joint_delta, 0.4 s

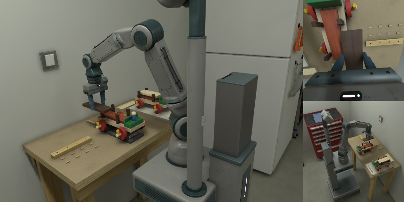R joints -46 16 -39 104 11 64 3, 501 101 163, 0 0 -100, 0 100 0, 55. Torso joints 457. Base. Camera -415 743 575, 62 -71 -35, -76 -64 -5

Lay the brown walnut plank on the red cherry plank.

R511402476612433466483490 B500500500
